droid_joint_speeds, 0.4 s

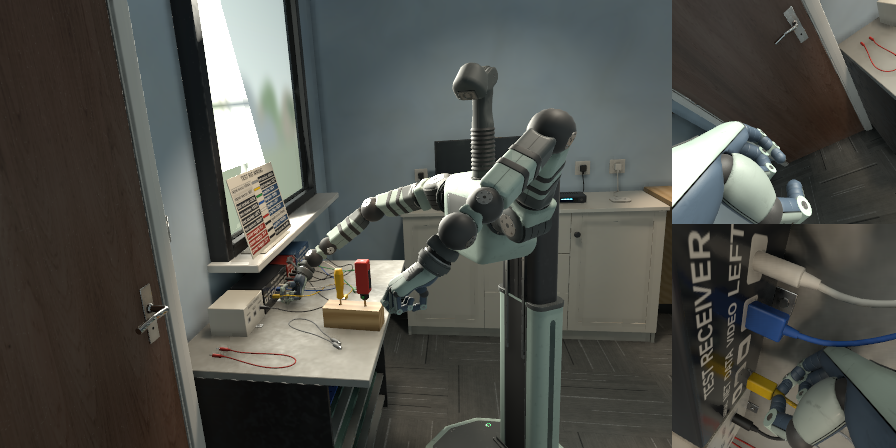R joints 66 58 70 50 -5 -34 85, 612 -450 48, 87 49 -1, -4 4 -100, 0, tips 14 31 90, 16 45 91, 6 38 53, -8 36 46. L joints 169 34 -23 107 -7 -26 -39, 478 381 306, -3 -17 -99, -99 16 0, 13, tips 14 -21 91, 14 -58 92, 6 -37 62, -8 -34 56. Torso joints 733. Base. Camera 837 1227 739, -26 -93 -25, -96 28 -8

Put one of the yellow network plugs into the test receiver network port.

[0.00, 0.02, 0.00, 0.04, 0.00, 0.02, 0.00, 1.00, 0.000, 0.000, 0.000, 0.000, 0.000, 0.000, 0.000, 0.000, 0.000, 0.000, 0.000, 0.000, 0.00, 0.00, 0.00, 0.00, 0.00, 0.00, 0.00, 0.83, 0.000, 0.000, 0.000, 0.000, 0.000, 0.000, 0.000, 0.000, 0.000, 0.000, 0.000, 0.000, 0.000, 0.000, 0.000, 0.000]
